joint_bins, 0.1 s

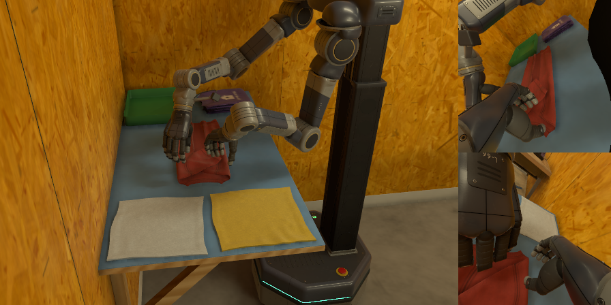R joints -20 61 -45 43 51 -61 -22, 541 200 884, -2 -4 -100, 37 93 -4, 44, tips 15 17 124, 21 76 125, 4 77 125, -13 77 122, -27 79 109. L joints 4 18 27 100 38 -115 -79, 414 228 880, 3 -8 -100, -39 92 -9, 44, tips 15 -17 125, 21 -76 125, 4 -76 125, -13 -77 121, -28 -78 109. Torso joints 600. Base. Camera 563 1373 1564, -12 -86 -50, -99 14 -1

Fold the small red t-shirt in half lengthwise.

119 133 131 108 136 133 112 116 128 128 128 128 128 128 128 128 128 128 128 128 128 128 128 130 129 125 121 127 128 120 116 128 128 128 128 128 128 128 128 128 128 128 128 128 128 128 127 128 128 128
